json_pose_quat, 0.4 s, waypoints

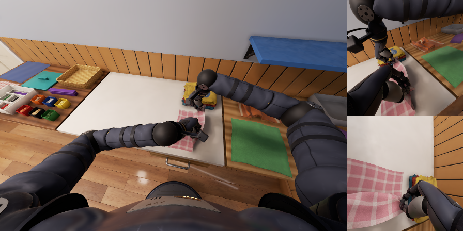R 527 -140 897, -11 -45 -88, 71 58 -39, 0, tips 18 42 123, 21 52 124, 6 45 62, -10 43 56, -22 42 51. L 361 -104 913, -8 -42 -91, -94 33 -7, 0, tips 17 -45 122, 24 -56 125, 6 -51 123, -11 -43 56, -22 -42 51. Base. Head 0 53. Camera 124 0 1377, 60 0 -80, 0 -100 0
{"right": {"position": [0.527, -0.140, 0.897], "rotation": [0.042, 0.389, 0.889, -0.236], "gripper": 0.000, "thumb": [0.018, 0.042, 0.123], "index": [0.021, 0.052, 0.124], "middle": [0.006, 0.045, 0.062], "ring": [-0.010, 0.043, 0.056], "little": [-0.022, 0.042, 0.051]}, "left": {"position": [0.361, -0.104, 0.913], "rotation": [0.153, 0.557, -0.802, 0.153], "gripper": 0.000, "thumb": [0.017, -0.045, 0.122], "index": [0.024, -0.056, 0.125], "middle": [0.006, -0.051, 0.123], "ring": [-0.011, -0.043, 0.056], "little": [-0.022, -0.042, 0.051]}, "base": [0.000, 0.000, 0.000], "head": [-0.002, 0.931]}

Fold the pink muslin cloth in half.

{"right": {"position": [0.533, -0.118, 0.889], "rotation": [0.056, 0.385, 0.875, -0.289], "thumb": [0.018, 0.056, 0.117], "index": [0.019, 0.038, 0.118], "middle": [0.006, 0.045, 0.063], "little": [-0.021, 0.041, 0.051]}, "left": {"position": [0.367, -0.076, 0.904], "rotation": [0.192, 0.550, -0.791, 0.190], "thumb": [0.018, -0.058, 0.116], "index": [0.022, -0.047, 0.122], "middle": [0.005, -0.045, 0.120], "little": [-0.021, -0.041, 0.051]}, "base": [0.000, 0.000, 0.001]}
